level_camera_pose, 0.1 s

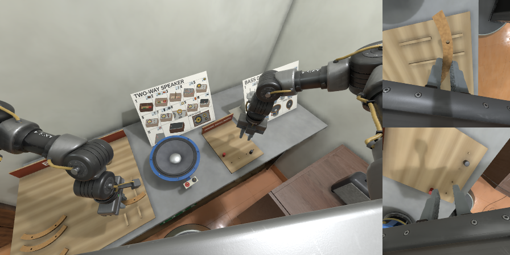R 252 612 421, -1 100 0, 94 1 -35, 26. L -255 631 139, 0 100 0, 7 0 -100, 16. Base. Camera 764, 0 79 61, 100 0 0
R563653355499600500594501465026 L436658285500600500507500400016 B500500500

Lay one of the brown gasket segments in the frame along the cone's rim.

R567657356500600500596500474026 L449655292500600500499500400010
